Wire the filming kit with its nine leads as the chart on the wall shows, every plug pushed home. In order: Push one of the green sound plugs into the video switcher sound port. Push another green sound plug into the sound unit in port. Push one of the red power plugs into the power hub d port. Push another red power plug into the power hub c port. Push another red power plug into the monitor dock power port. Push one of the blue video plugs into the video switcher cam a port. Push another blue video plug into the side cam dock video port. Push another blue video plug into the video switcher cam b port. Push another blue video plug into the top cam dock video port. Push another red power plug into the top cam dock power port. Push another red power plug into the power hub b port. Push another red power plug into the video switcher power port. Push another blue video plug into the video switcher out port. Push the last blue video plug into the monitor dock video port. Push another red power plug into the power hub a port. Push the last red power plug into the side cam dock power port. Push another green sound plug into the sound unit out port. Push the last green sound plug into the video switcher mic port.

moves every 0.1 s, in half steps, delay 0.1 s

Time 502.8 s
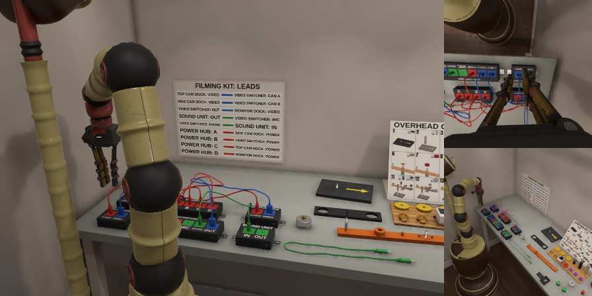C519 R411618527499600500401499516021e457524436

R601498475500480497500
R601498475500480497500
R601500475500480497500
R601500475500478497500
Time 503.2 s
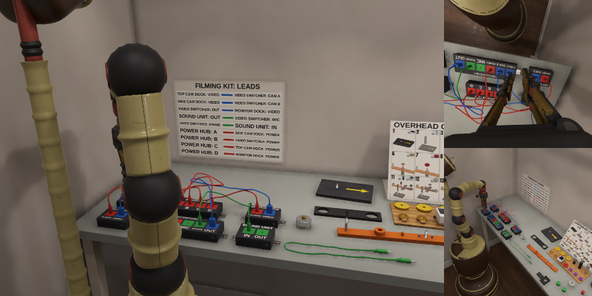C519 R429619523499600500400499503021e460524427

R602500474500478497500
R602498474501480496500
R602498474501480496500
R602500474500480497500
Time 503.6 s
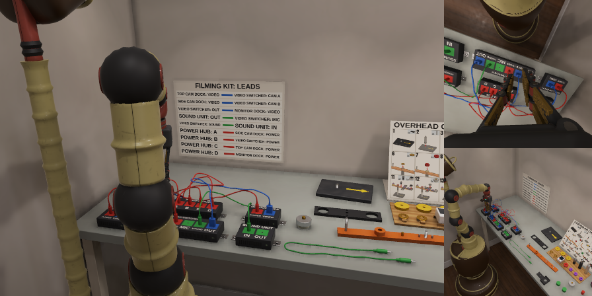C519 R452619517499600500401499486021e459525416

R602500474500480497500
R602500474501480496500
R602498474501478496500
R602500474500478497500
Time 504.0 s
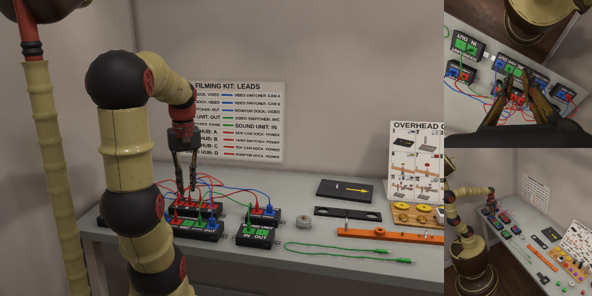C519 R473619512498600501404499472021e454525413

R602500474498480496500
R602502474498480496500
R602500474501480496500
R602500474501480496500
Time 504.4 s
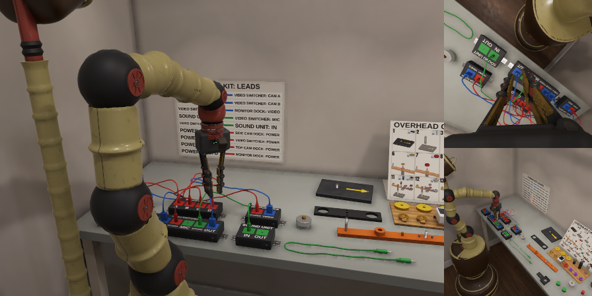C519 R492620508498600500409498459021e451525415

R603498472498480496500
R603500472498478496500
R602500474500478497500
R602500474500480497500
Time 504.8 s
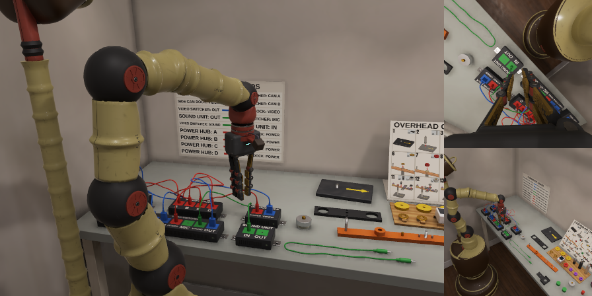C519 R513620503498600501416499446021e451524422

R602500474498480496500
R602500474499480494500
R602500474501480496500
R601500472500478497500
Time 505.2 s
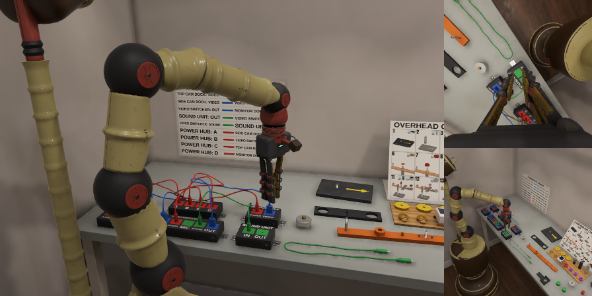C519 R536621497499600501426500433021e460524433

R601500472500478497500
R602500474498480496500
R601500472498480496500
R601500472500480497500
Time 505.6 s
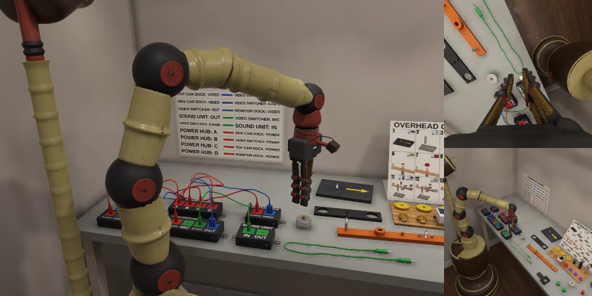C519 R557621492499600500437500422021e472525440

R601500472500480497500
R601500472500480497500
R599500474500478497500
R599500474500478497500
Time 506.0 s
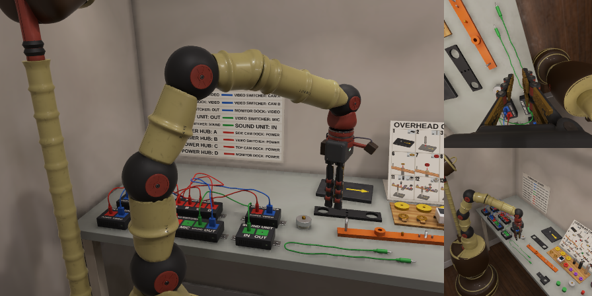C519 R576622488498600501448500415021e483527444

R599500474500480497500
R599500474500480497500
R597506474498478496500
R593518476498478496500
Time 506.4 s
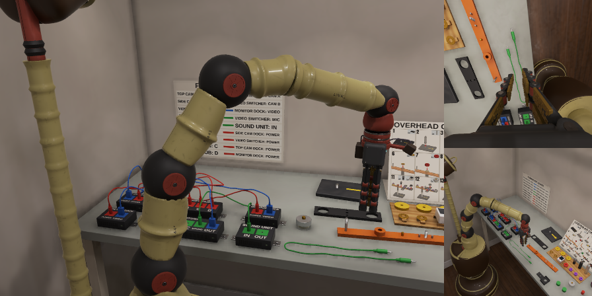C519 R600623482499600501463500407021e504534447

R579538481500480497500
R562554483500480497500
R540552488500484497500
R525538491500490497500
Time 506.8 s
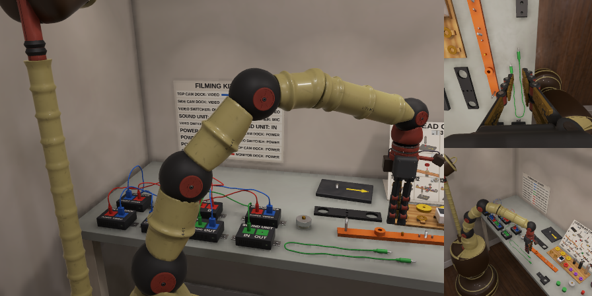C519 R613632479499600500475500403021e514540448

R509518495
R502506497501498498500
R498496499
hold
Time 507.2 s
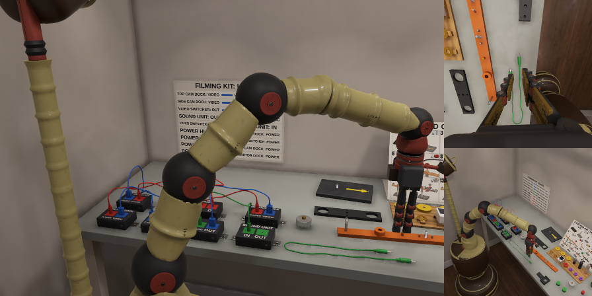C519 R615636478499600501479500402021e518542449

hold
hold
R496496499
R494496501
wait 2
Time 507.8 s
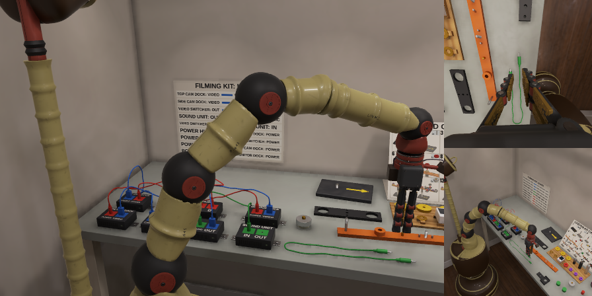C519 R615636478500600501479500402021e517542449

hold
R502520494
R507544488
R506566489
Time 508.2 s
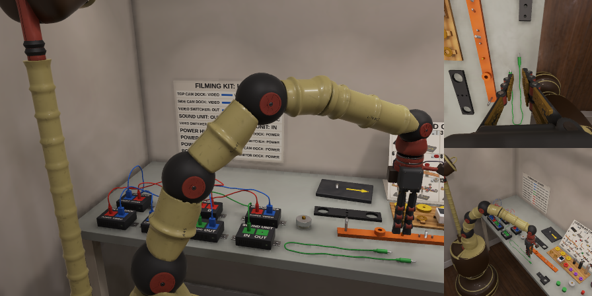C519 R616640477499600501479500402021e519543449

R502570494
R497566498
R497558498
R498546499
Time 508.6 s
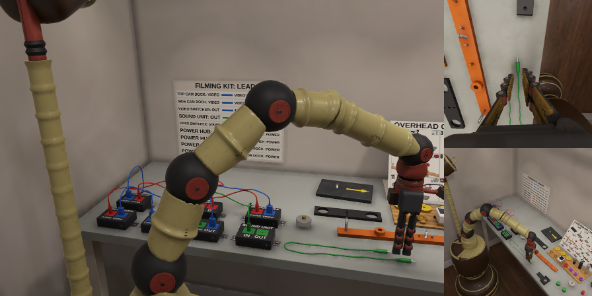C519 R617655477499600501479500402021e523547449

R496538499
R496524499
R498514499
R498506499
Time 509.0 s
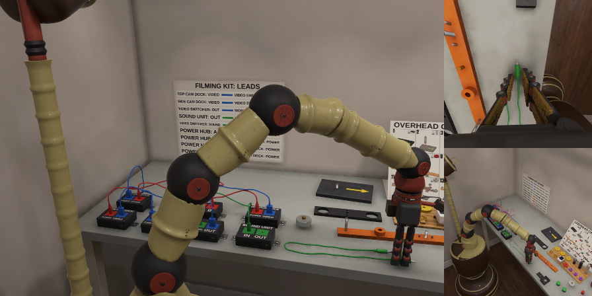C519 R616661476500600501479500402021e525549450

hold
R498506499500500500487
hold
hold
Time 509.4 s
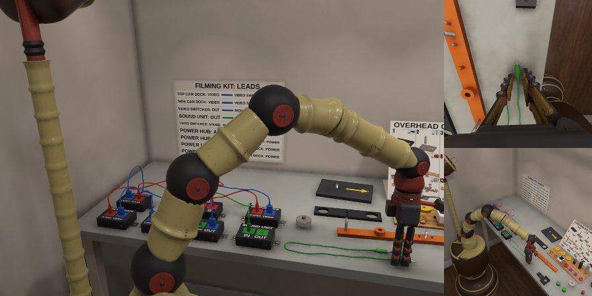C519 R616661476500600500479500402021e525549450

hold
hold
hold
hold
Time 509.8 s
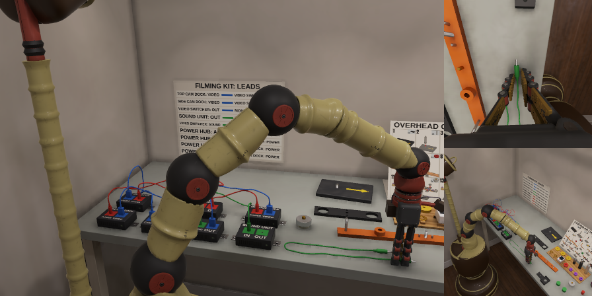C519 R616661476500600500478500402011e525549450

hold
hold
R498504503500500500497
R498504503500500500497
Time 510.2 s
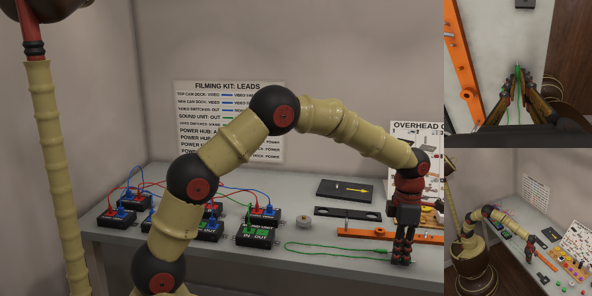C519 R617661476500600500479499402011e525549450

R498504503503500500497
R497504500503500500497
hold
hold
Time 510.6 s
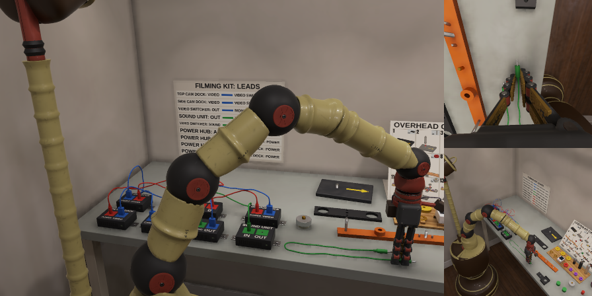C519 R617661476500600500479500402011e525549450

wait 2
R496476502500504500500
R499444502500508500500
R499410502500516500500
R497398500502526501500
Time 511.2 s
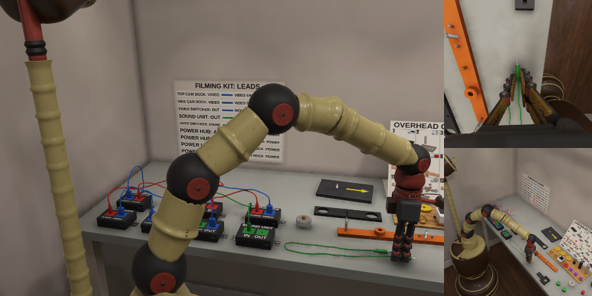C519 R617655477500600500475500403011e522546449

R497398500500534503500
R496402502502536504500
R483416505502536504500
R467430510503536505500
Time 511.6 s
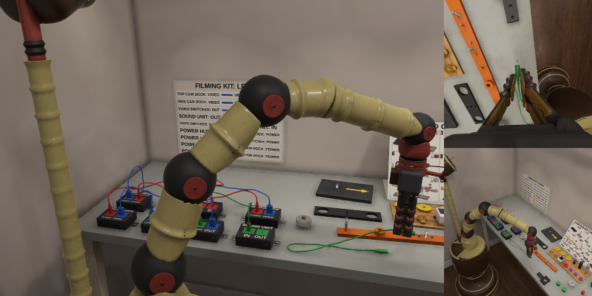C519 R616634477499600501452500412011e518542448

R445454515505536509500
R428472520507536511500
R417488524510536510500
R411492526510534510500
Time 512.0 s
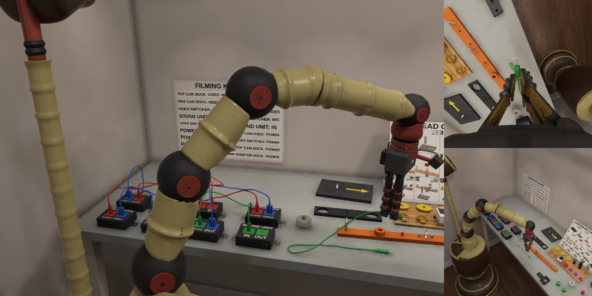C519 R606626480495600505433500426011e511538447

R409494525511534511500
R409496525513534510500
R410496523513534510500
R409496525511534509500
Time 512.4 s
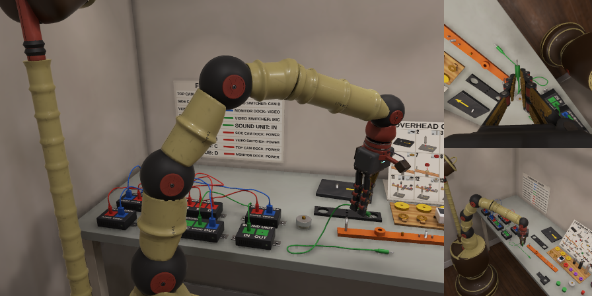C519 R586626486491598516415501448011e494530443

R409496525512536507500
R407496524513536506500
R409496522513534506500
R409496522515534504500
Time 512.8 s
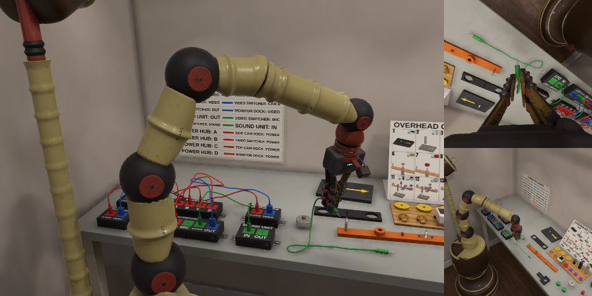C519 R569626491492596526405500468011e481527440

R409496525515534504500
R407496524515534504500
R407496524514534501500
R407496524514534501500
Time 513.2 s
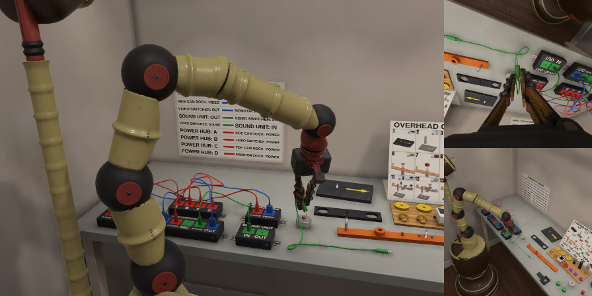C519 R550626497498593537400500493011e462525433

R407498524516534500500
R410506523516532500500
R426530523511526499500
R446556526508520499500
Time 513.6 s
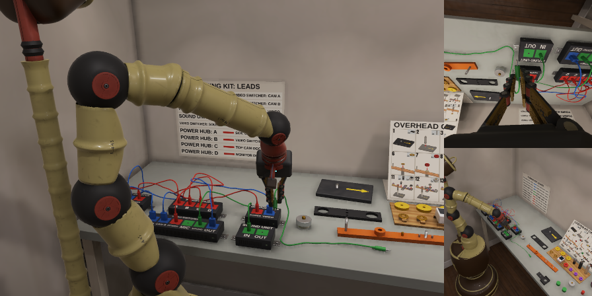C519 R529627503510588547402501521011e439528419

R478576534504512501500
R504578544e564492535
R520566559e579490555
R524548573e578494559
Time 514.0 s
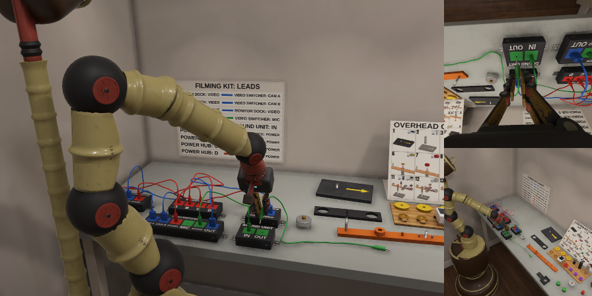C519 R525642511514587547404499528011e450527425

R521526570e565498554
R517510556e546500542
R509514530e531502529
R503524505e521506519
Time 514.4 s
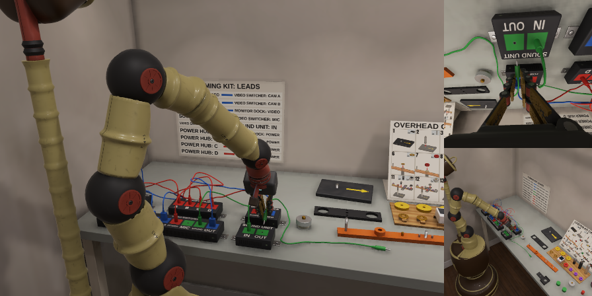C519 R529648525514587547404500528011e460527433

R499520492e508504509
R497504488
R495490483
R495484481
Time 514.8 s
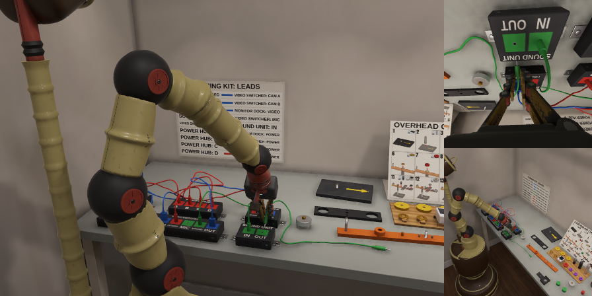C519 R529652524514587548404500528011e460527434

R495482478
R495484478
R495486478
R495488478
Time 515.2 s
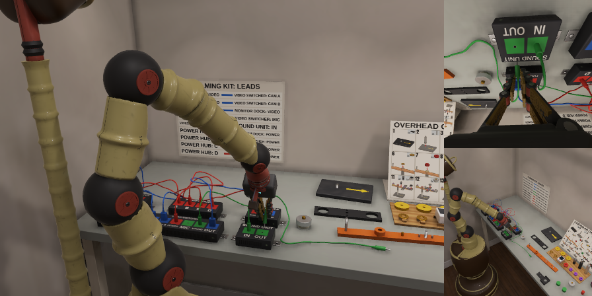C519 R528648520514586549404500528012e456527429

R495490478
R495490478
R497486485
R499480492
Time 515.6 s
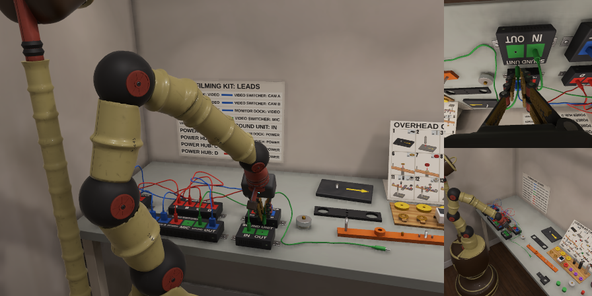C519 R527647517514586548404500528012e453527427

R499476492
R497476485500500500490
R495482478
R494490475
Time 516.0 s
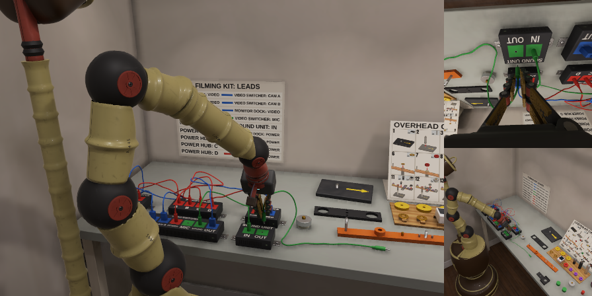C519 R526642514514587548404500528011e449527424

R495494483
hold
hold
hold
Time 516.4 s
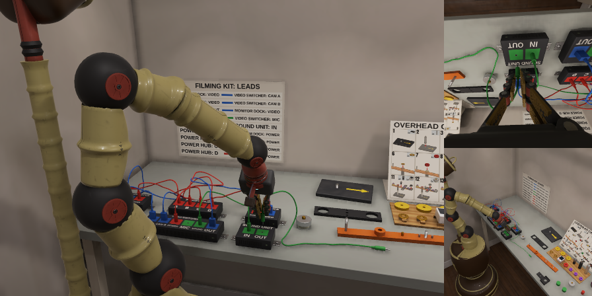C519 R525642512514587548404500528011e447527423

hold
hold
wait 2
R504498495
hold
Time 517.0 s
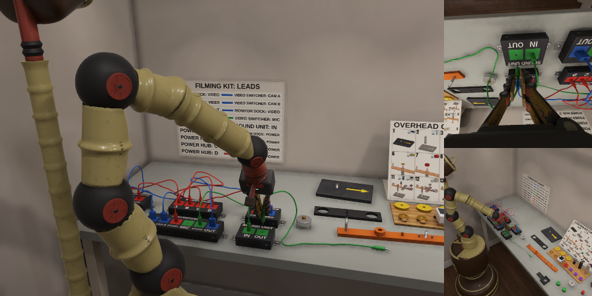C519 R525642512514587548404500528011e447527423

hold
hold
hold
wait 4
R495502481493498502500
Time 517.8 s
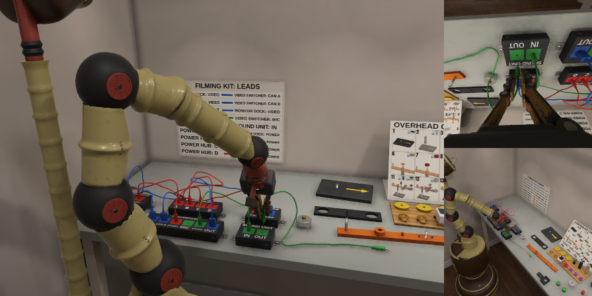C519 R526642511514587548404500528011e447527423

R489508466486498504500
R491508473489500504500
R499506489494500501500
R500506497
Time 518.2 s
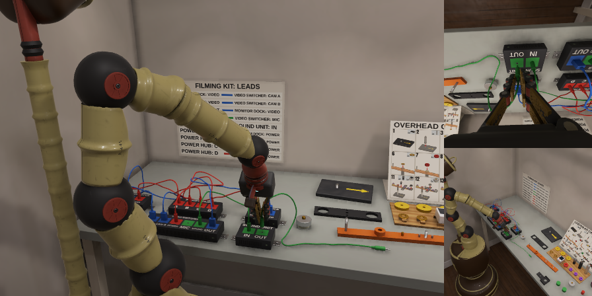C519 R524644507512590542404500527011e447527423

R500506500
R500510497
R500514497
R500518497
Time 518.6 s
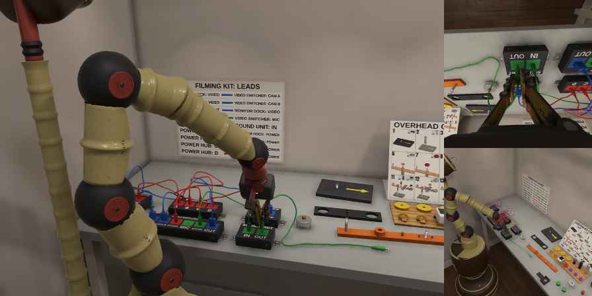C519 R524646507512590542404500527011e448527424

R498522496
R499522494
R498526493
R498522493
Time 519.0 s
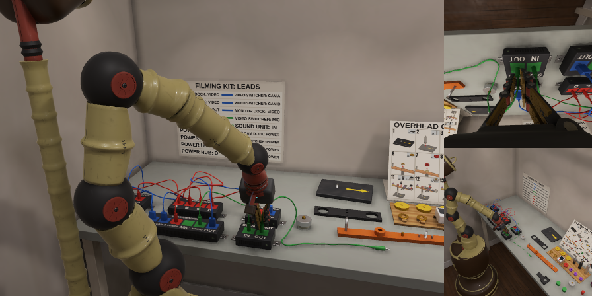C519 R524648507512590543404500527011e449527425

R496518492
hold
hold
R498508496
R500498497496500502510
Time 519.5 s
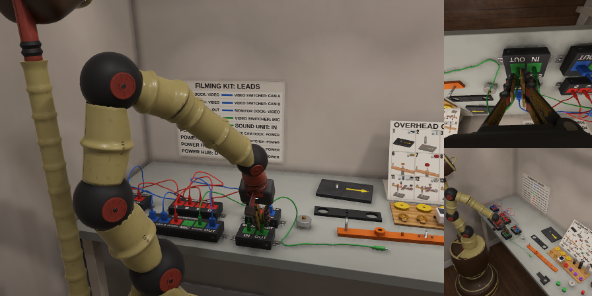C519 R524648507512589543404500527011e449527425

R500496497
hold
hold
hold
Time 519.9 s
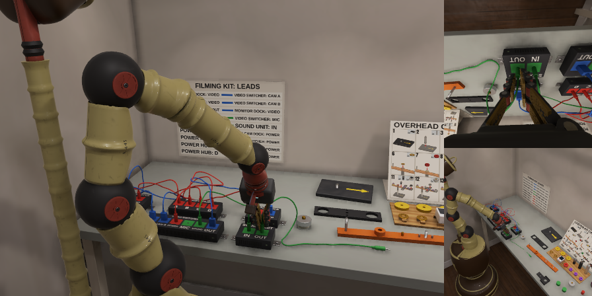C519 R524648507512590542404500527011e449527425

hold
hold
hold
R499496494499500502500
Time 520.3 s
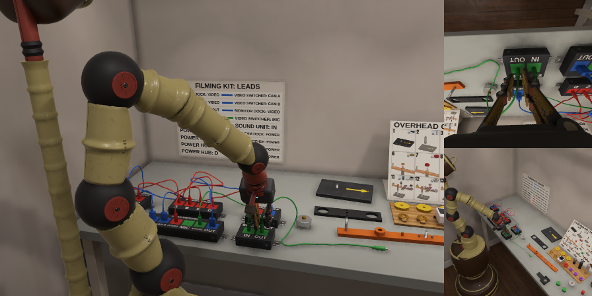C519 R524648507512590541404500527021e449527425

R492486471492500504500
R486472450483500505500
R484444449474500507500
R488420463467498510500
